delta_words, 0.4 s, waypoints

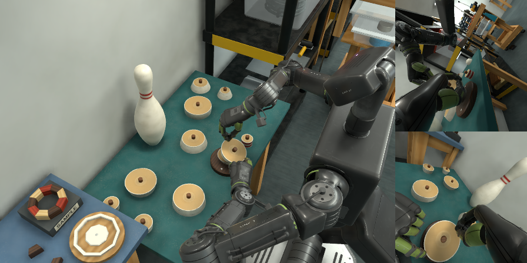R 106 982 870, 0 100 0, -100 0 4, 0, tips 16 48 121, 23 52 124, 5 47 121, -10 43 56, -22 42 51. L 133 1079 777, -22 79 57, -36 47 -80, 0, tips 33 -78 94, 29 -110 121, 5 -40 64, -10 -37 59, -22 -38 55. Base. Camera 1128, -1 74 68, 100 1 0

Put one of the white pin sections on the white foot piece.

R right 0 tipaway 0t502518490i498490496m500497498r500500500l500500500 L left 5 up 2 away 2 tipaway 0t500500500i500500500m500500500r500500500l501500500 B500500500
